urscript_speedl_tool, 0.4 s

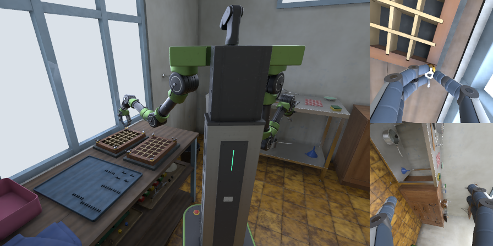R 822 496 1342, 71 28 65, 20 -96 19, 126, tips 0 -75 146, 12 74 147, -12 74 147. L -494 637 1421, 0 100 -1, -94 1 33, 7, tips 0 12 145, 12 -12 146, -12 -12 146. Base. Camera 721, 0 40 92, 100 1 0

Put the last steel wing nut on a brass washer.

speedl(in_tool([0.000, 0.000, 0.000, 0.00, 0.00, 0.00]), a=5) # right
rq_move(0) # right
set_thumb([0.000, 0.000, 0.000]) # right
set_index([0.000, 0.000, 0.000]) # right
set_middle([0.000, 0.000, 0.000]) # right
speedl(in_tool([0.000, -0.003, 0.005, 0.00, 0.00, 0.00]), a=5) # left
rq_move(255) # left
set_thumb([0.000, 0.000, 0.000]) # left
set_index([0.000, 0.000, 0.000]) # left
set_middle([0.000, 0.000, 0.000]) # left
set_base([0.000, 0.000, 0.000])
